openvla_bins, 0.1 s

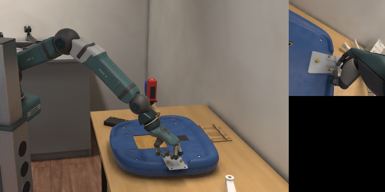R 87 237 1408, -3 94 34, 92 16 -35, 8, tips 17 30 107, 18 64 108, 6 43 74. Base. Camera 787, 3 -94 -34

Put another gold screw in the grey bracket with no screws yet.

127 115 133 128 125 127 21 128 128 128 128 128 128 128 128 128 128 128 128
